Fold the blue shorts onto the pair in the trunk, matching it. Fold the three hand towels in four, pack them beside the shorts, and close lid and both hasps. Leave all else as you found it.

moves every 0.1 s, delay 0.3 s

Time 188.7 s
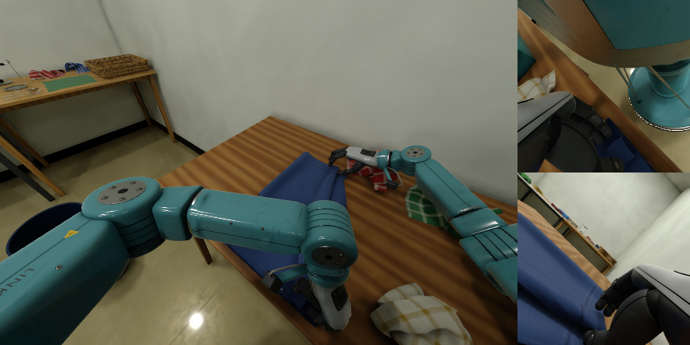C542 R571609377460587530431450552032t515523624i521571625m504571625e605576282 L524609275474593527435463566033t515477624i521429625m504429625e453555290 E491543

Rt500501500i500501500m500501500
Rt500505500i500498500m500499500
Rt501509498i500496499
Rt501509498i500494499m500497499
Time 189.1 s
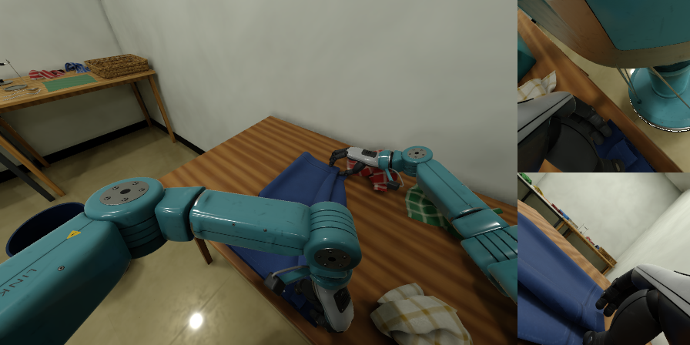C542 R572609377460587530431450552032t515523624i521570625m504571625e606576282 L525609274474593527435463566033t515477624i521429625m504430625e454555289 E491543

Rt500506499
R502500499t500500501i500500501m500499500 L502499498
R507499494499500499500t499497502i500502501 L508499492
R514498488m500500501 L516499486499500500500
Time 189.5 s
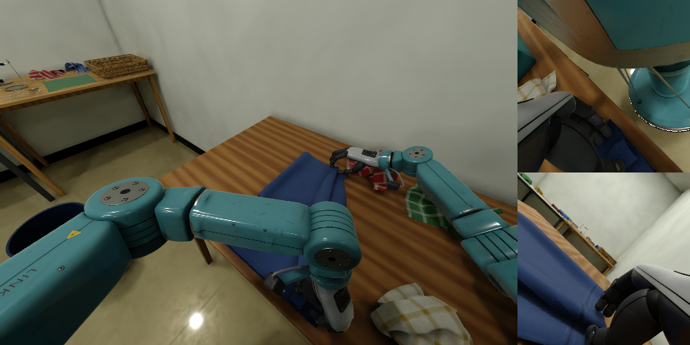C542 R572609377460587530431450552021t516531622i521566624m504569625e606576282 L525609274474593527435463566033t515477624i521429625m504430625e454555289 E491543

R521497482499501498500t500494501 L522498481498500499500
R523494480498502497500t500494500i500503500m500502500e524491479 L523495481497498497500
R516488484497503497500 L514489489497493495500
R507491492t500497500 L505490497498494496500
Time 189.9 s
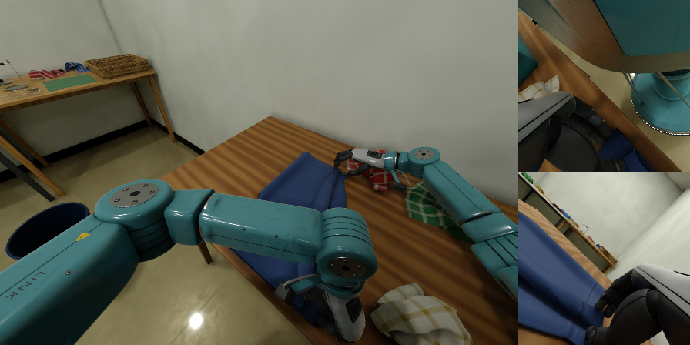C542 R576609373461587530430451553024t515529624i521567625m504569625e608576279 L529609270474593526435463566033t515477624i521429625m504430625e457556289 E491543

R501497498
L500500501
hold
L500500500
